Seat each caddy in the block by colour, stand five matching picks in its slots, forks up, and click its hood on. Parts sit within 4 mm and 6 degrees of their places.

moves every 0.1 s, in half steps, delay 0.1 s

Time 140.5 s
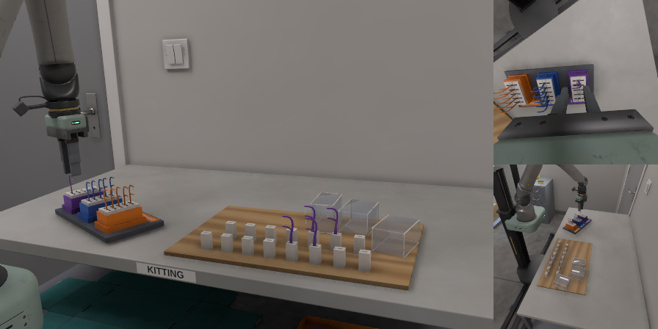C514 R402565518501600499433502574028e420456447

R562458459500536500500
R583476446501554502500
R593488438501568502500
R597496437500574500500
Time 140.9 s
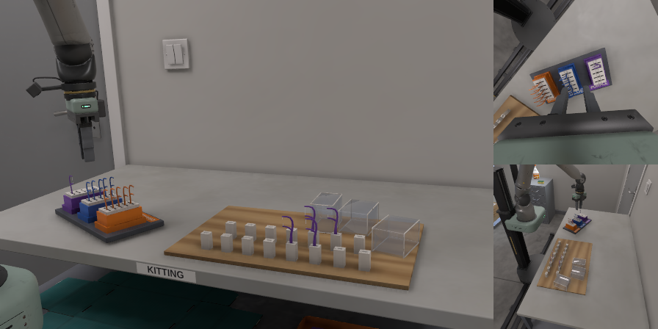C514 R416557508500600499460501591028e418449435

R597500437502576499500
R597500437502576499500
R598500434500576500500
R598500434500576500500
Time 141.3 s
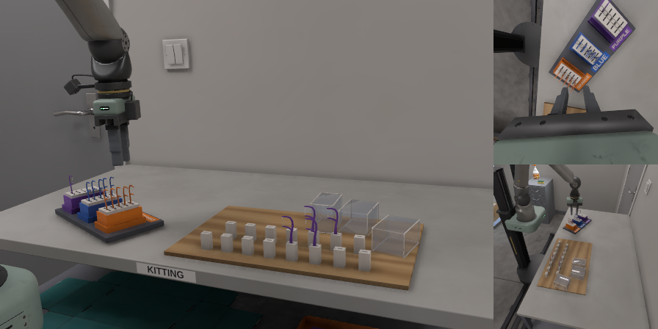C514 R438557494500600500517500599028e416446425

R598500436499576498500
R597500437499576498500
R597500437501576497500
R598500434501576497500
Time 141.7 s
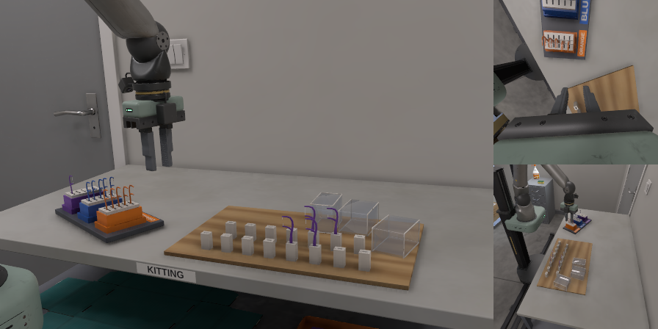C514 R460557480500600501569499572028e417445420

R598500436499574498500
R598500436499574498500
R598500434501576497500
R596500435499576498500
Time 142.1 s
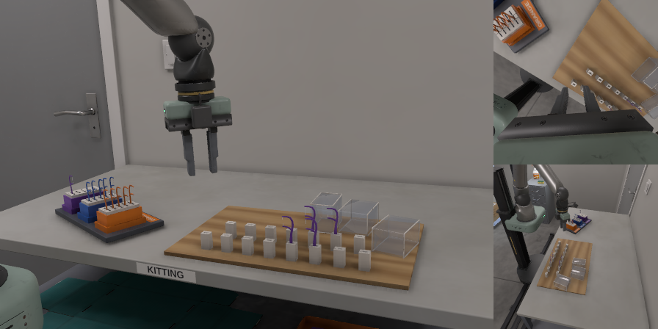C514 R482557466502600501597498522028e422446418

R598500436499576498500
R595502437499566498500
R591506439499552498500
R577516448499530498500
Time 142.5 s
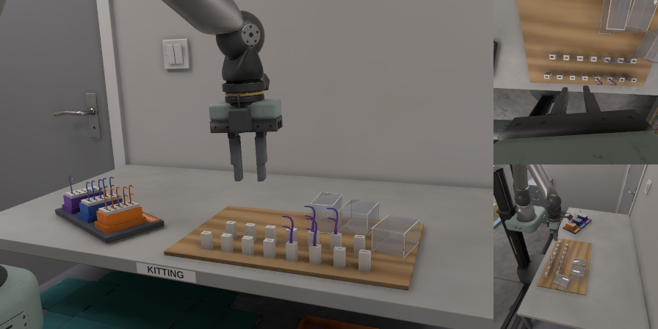C514 R503557452502600499595497470028e431450419

R562526459499510498500e548522492
R539532474
R517534488
R504528499
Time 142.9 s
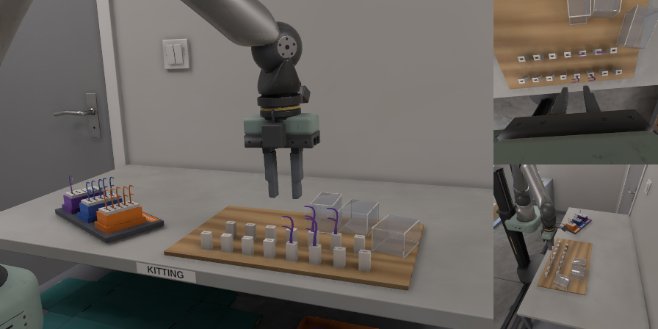C514 R515563444503600499592497461028e442454418

R500518500
R500510500
R500506500
hold
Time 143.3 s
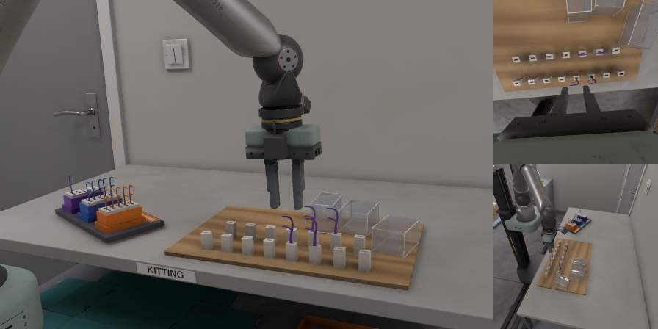C514 R515567444503600499592497461028e444456418

hold
hold
R499508503500502500500
R497518503
R496530501
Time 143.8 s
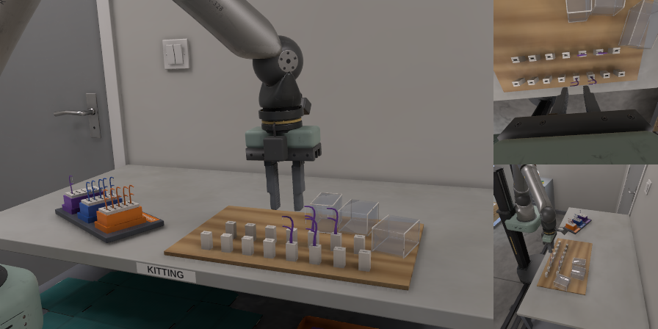C514 R515568444503600499592497461028e444456419

R500536500
R500532500
R500522500
R500510500
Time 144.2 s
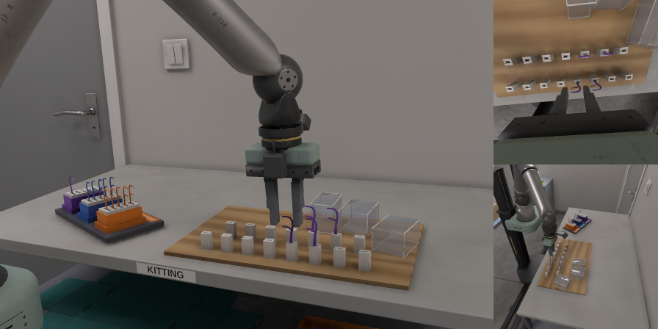C514 R514575444503600499592497461028e447458420

R500504500
hold
hold
R500500500500500500488
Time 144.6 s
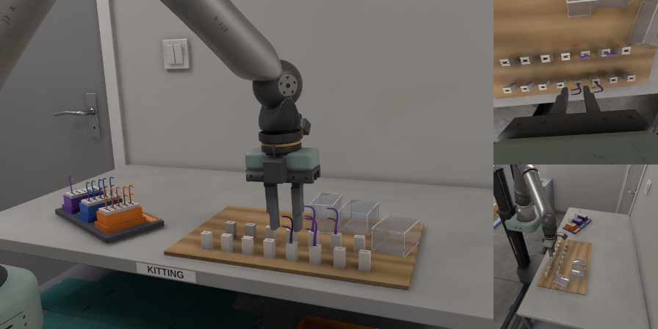C514 R514576444503600499592497461028e448459420

hold
hold
hold
R500492500
R500476500
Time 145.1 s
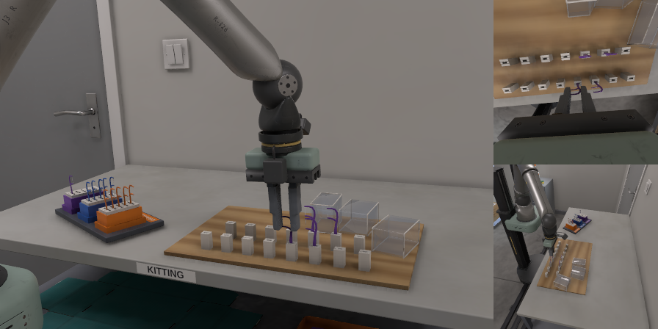C514 R514576444503600499592496461019e448459420

R498450501
R496424501
R487410511500492500500
R468408524501480502500
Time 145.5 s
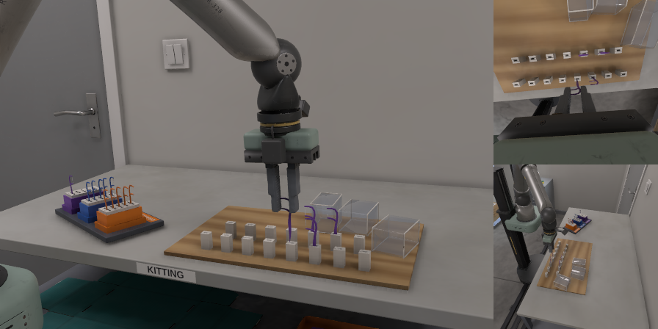C514 R514566444503600499592496461019e443455418

R444424541501462502500
R424446554501440502500
R410472563499428503500
R405490567499426503500
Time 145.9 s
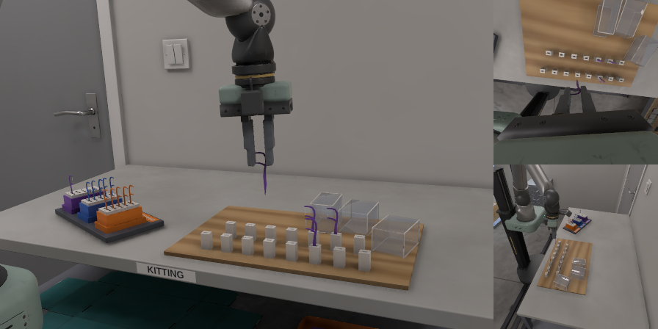C514 R503549452503600500599497489019e429448416

R405498567501426502500
R405500567501426502500
R403500568501426502500
R403500568499426503500
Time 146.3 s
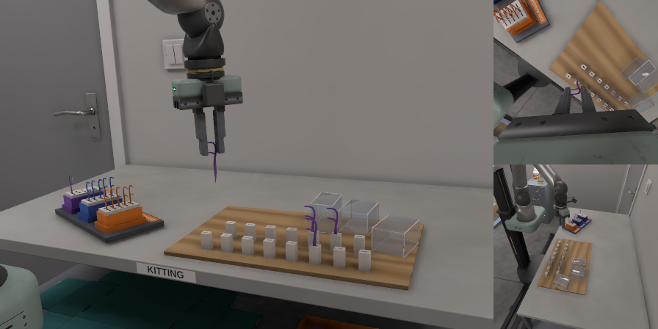C514 R481547467502600501590498544019e419445416

R405500567499428503500
R405500567499426503500
R405500567500426500500
R405500567500426500500
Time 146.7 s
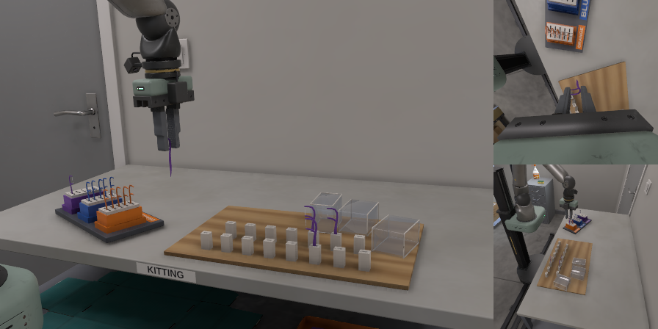C514 R460547482500600500551500586019e414444418

R405500567498426501500
R403500568498426501500
R403500568498428501500
R405498567501428502500
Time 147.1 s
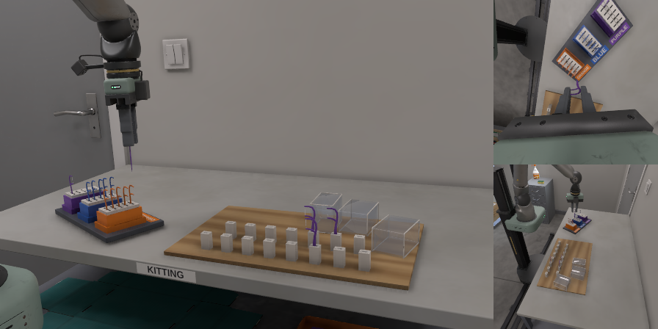C514 R438547497501600499496501600019e413445422

R407500566501428502500
R407502566500430500500e523520547
R410510563500446500500
R422518557500470500500
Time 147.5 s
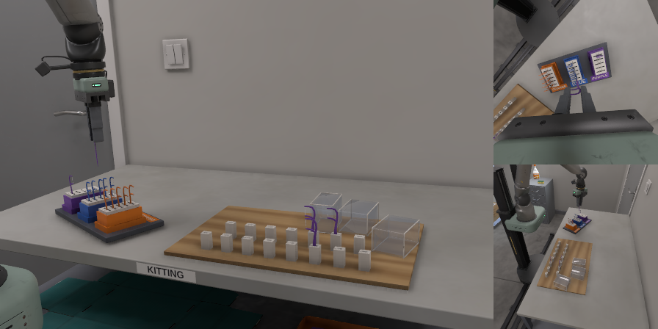C514 R417547511501600499444502583019e416448431

R441532542500488500500
R466548525
R486550509
R496542501
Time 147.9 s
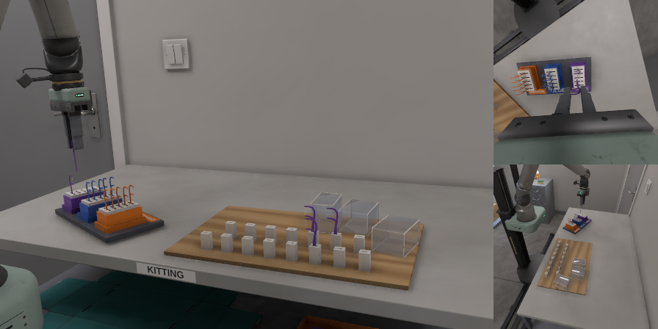C514 R404554520501600498433502574019e418453443

R500530500
R500518500
R500510500
hold
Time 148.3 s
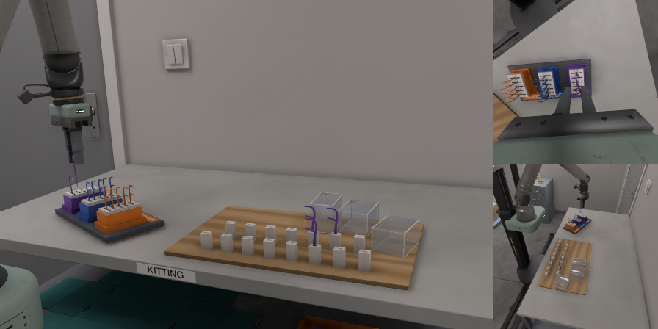C514 R403561521501600499433502574019e420455447

R500502500
hold
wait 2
R500502500
R500506500
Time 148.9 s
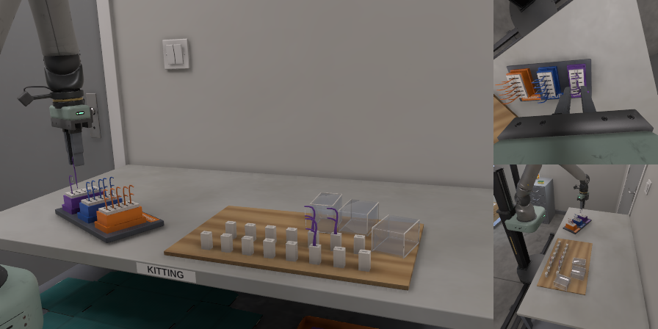C514 R403562521501600499433502574019e420455447

R499510498
R499512498
R500512500
R500512500
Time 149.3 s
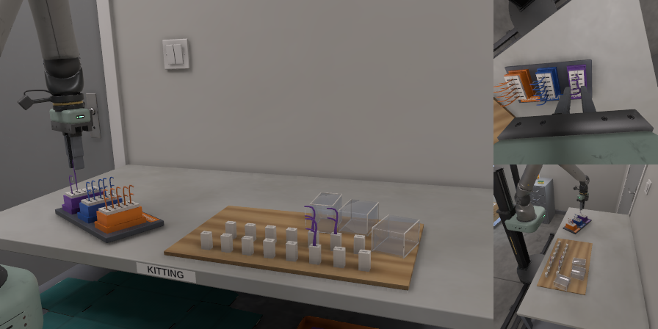C514 R403564520501600499433502575019e420456448

R500512500
R502510499
R502510499
R500512500
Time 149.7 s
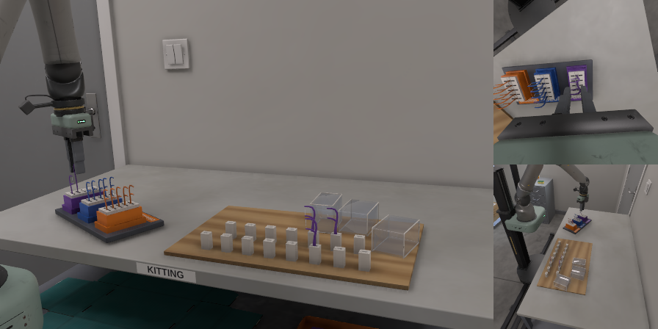C514 R403567520501600499433502575019e420457449

R500512500
R499512498
R499510498
R500512500
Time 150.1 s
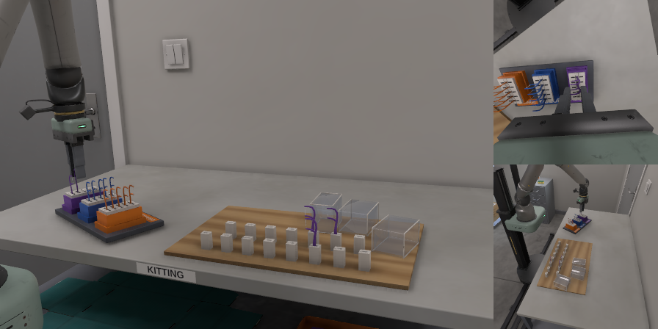C514 R403569520501600499433502574019e421458450

R500512500
R500510500
R500510500
hold
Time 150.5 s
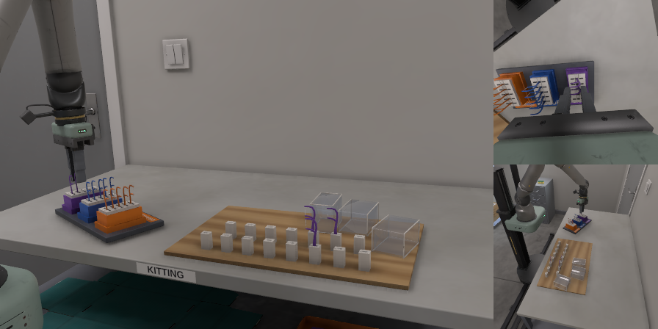C514 R403572520501600499433502575018e421458451

hold
hold
R500500500500500500510
hold
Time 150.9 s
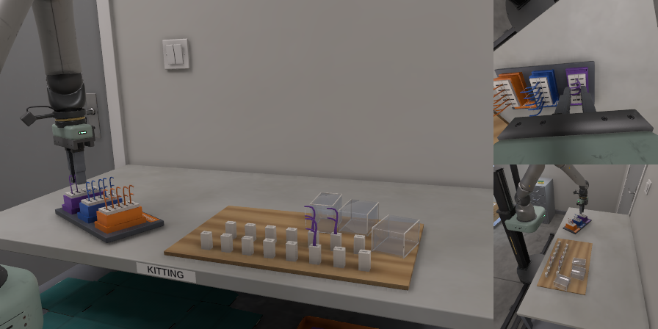C514 R403572520501600499433502575020e421459452

hold
hold
R501490502
R501476502
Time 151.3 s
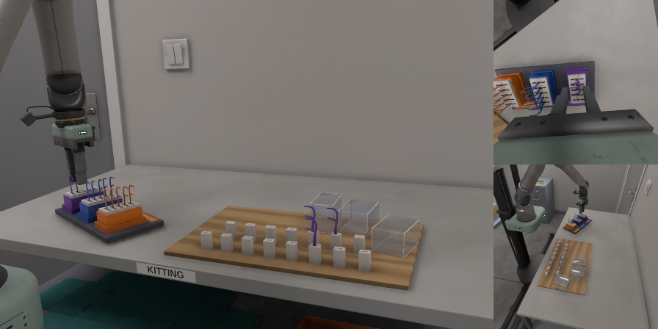C514 R403572520501600499433502575028e421459452

R503458497
R510442492
R532442482500512500500
R563456467500532500500
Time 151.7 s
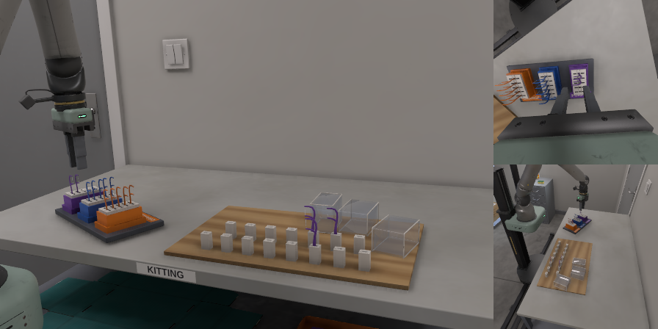C514 R405562519501600499434502575028e420455447

R585472453500552500500
R598486447501566502500
R602496445503574501500
R605500444502576499500
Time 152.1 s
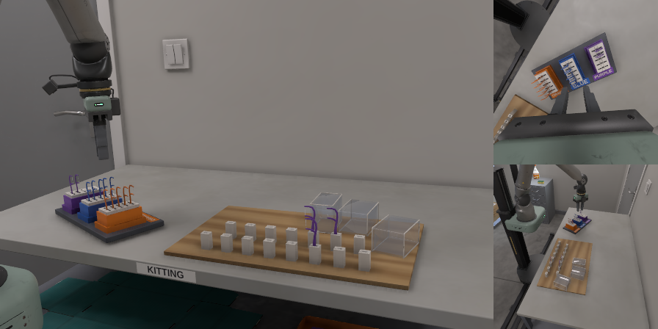C514 R425557509500600499471500596028e419450435

R603500443500576500500
R604500445500576500500
R604500445500576500500
R605500442501576497500
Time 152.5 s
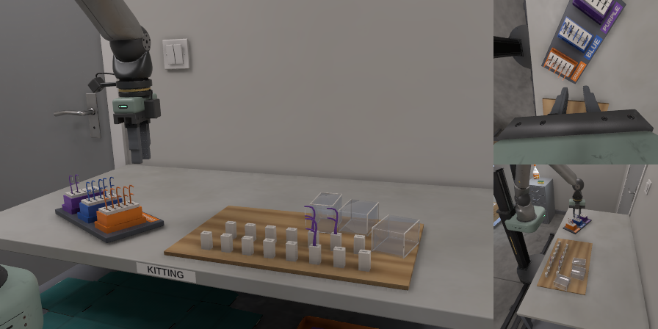C514 R448557497500600500529500596028e420448428

R605500444501574497500
R604500445500574500500
R604500445500576500500
R605500444501576497500
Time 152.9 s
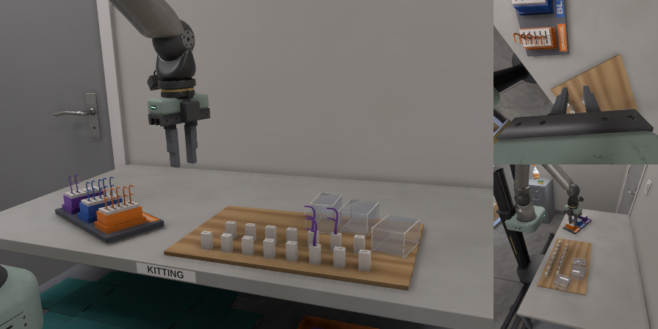C514 R471557485500600501577499564028e424448425

R603500443501574497500
R605500442499576498500
R605500444499576498500
R604502445499574498500
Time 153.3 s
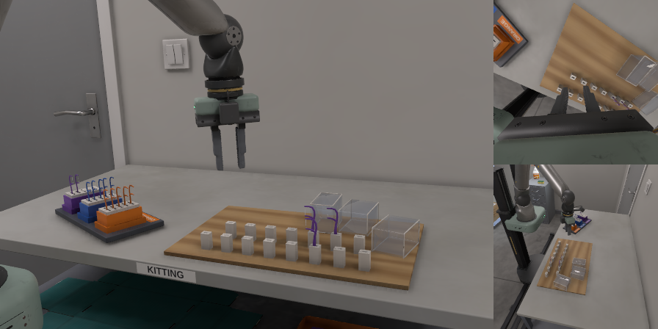C514 R494557472502600501599498510028e431451424

R601502444499568498500
R600504446499556498500
R587514453499536498500
R570526463499514498500
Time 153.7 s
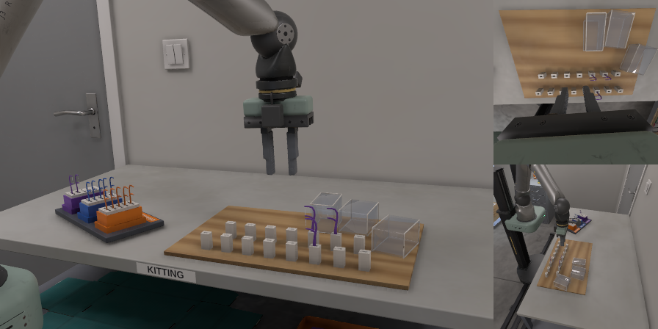C514 R517557460503600499593497464028e441456426

R546532475
R523536488
R507530495
R500520500
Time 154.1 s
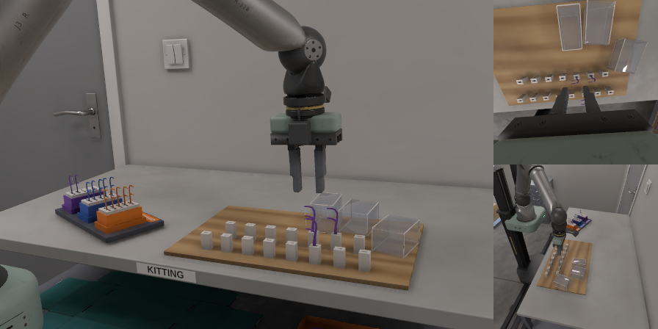C514 R525565456503600499592497461028e450462426

R498512501
hold
R500502500
hold
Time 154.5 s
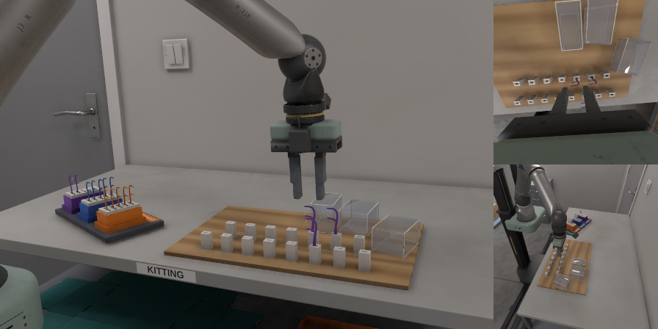C514 R525567456503600499592497461028e451463427

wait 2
R500512500500502500500
R498524501
R498534501
R500534500
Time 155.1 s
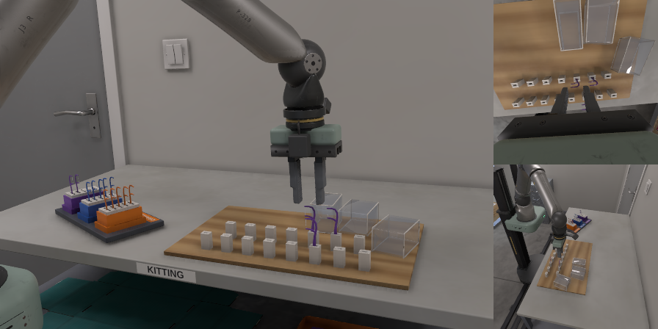C514 R525570456503600499592497461028e452464427

R500528500
R500520500
hold
hold
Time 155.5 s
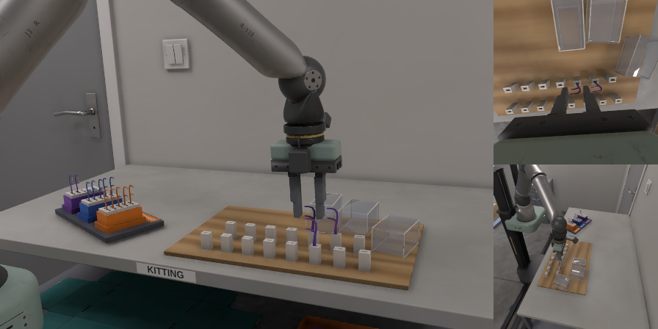C514 R525576456503600499592497461028e454466428

R500500500
hold
R500500500500500500488
hold
hold
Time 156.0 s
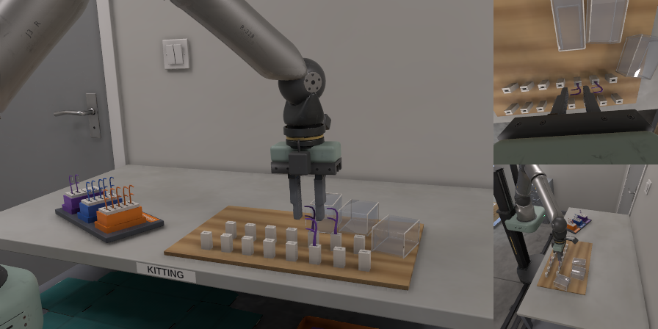C514 R525576456503600499592497461026e454466428

hold
R500498500
R500482500
R500462500
R496434501
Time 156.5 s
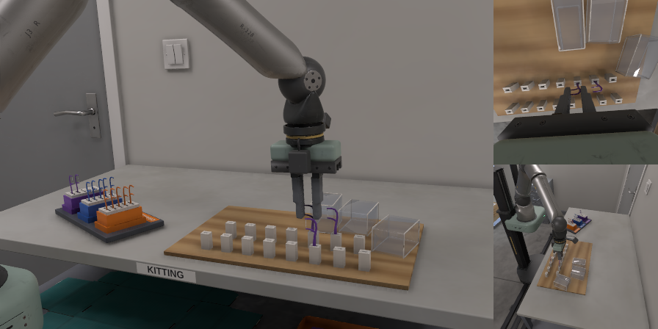C514 R525575456503600499592497461019e454465428

R491412505501498502500
R472404518501484502500
R447412531500466500500
R422438544500446500500
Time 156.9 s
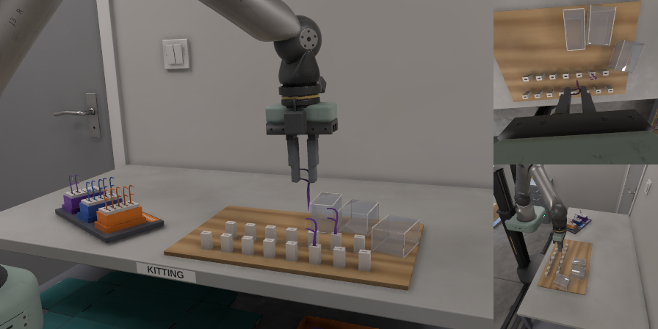C514 R522557458503600499594497465019e446459425

R405464556501430502500
R398486561499424503500
R394496560499424503500
R394500560499424503500
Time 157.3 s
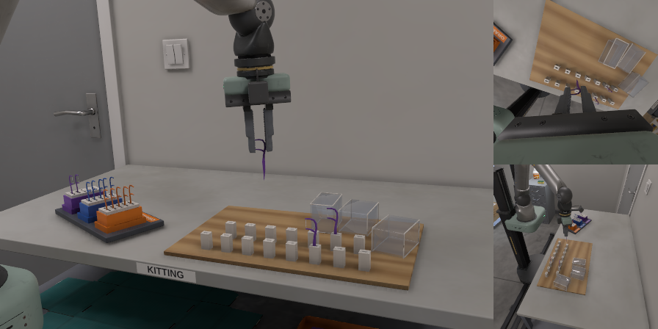C514 R502548469502600500599498514019e433451423

R394500560501424502500
R394500560501424502500
R394500560499426503500
R394500560499426503500
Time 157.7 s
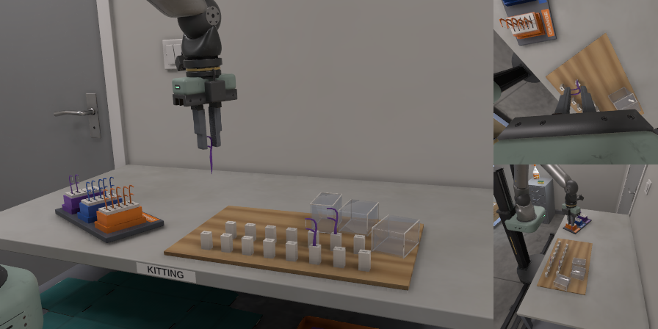C514 R479548482501600501575498566019e424448422

R396500560499424503500
R396500560498424501500
R395500562498424501500
R394500560500424500500e497502516
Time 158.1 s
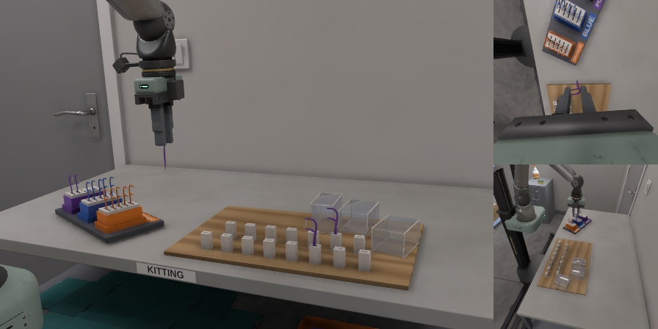C514 R455548495500600500526500597019e418447424

R396500560500424500500
R396500560498426501500
R395500562498426501500
R398502559500434500500
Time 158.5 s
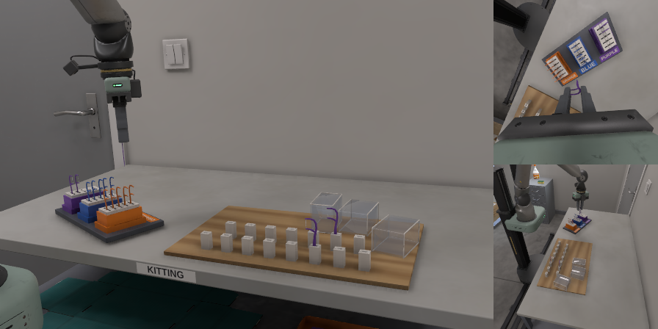C514 R432548508501600499468502595019e418448430

R403508555501446502500
R417522548501470502500
R439536536500490500500
R464546519
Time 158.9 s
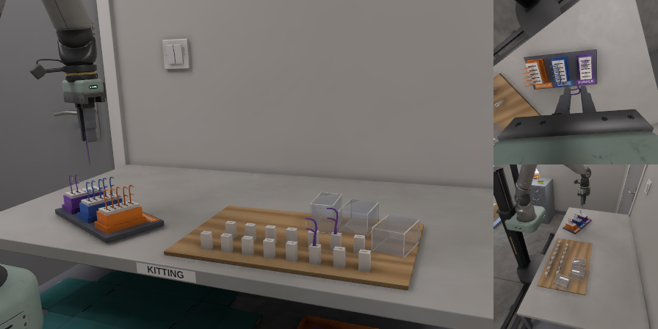C514 R411550520501600499434502575019e419452440

R487550507
R500542500
R500530500
R500518500
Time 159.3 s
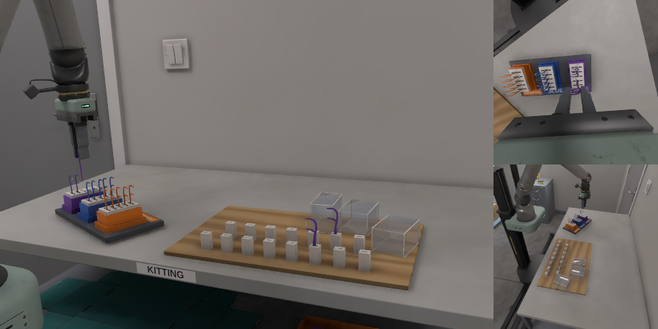C514 R406560523501600498433502575019e420455447

hold
R502502499
hold
hold
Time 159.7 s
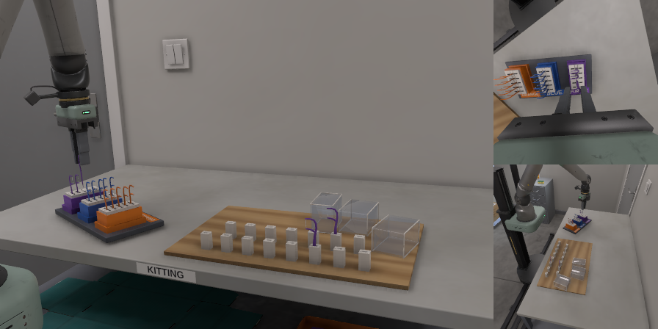C514 R406562523501600499433502575019e420456448

hold
R500502500
R498508501
R498512501
R500512500
R500510500
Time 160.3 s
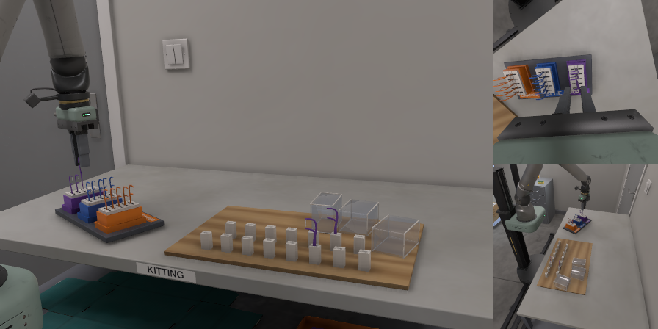C514 R406564523501600499434502575019e420457449

R500510500
R500512500
R500512500
R500510500
